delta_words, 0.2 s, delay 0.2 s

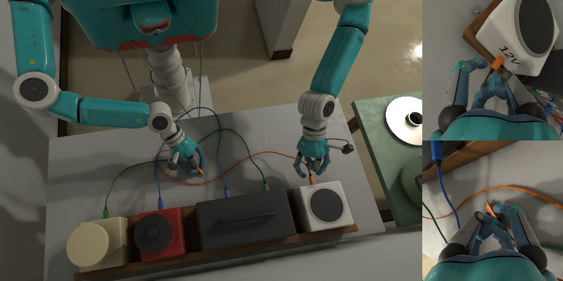R -38 824 198, 46 75 -48, -52 66 54, 0, tips 0 17 97, 11 0 124, 0 -16 71, -11 0 124. L 297 772 172, 13 75 -65, 14 -66 -74, 0, tips 0 -17 97, 21 0 123, 0 16 71, -21 0 123. Base. Camera 840, 0 94 33, 100 -1 0

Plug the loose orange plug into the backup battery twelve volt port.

R up 2 near 1 tipaway 0t500507488i488500494m500499507r511500495 L right 0 open 1t500493489i500500500m500501508r500500500
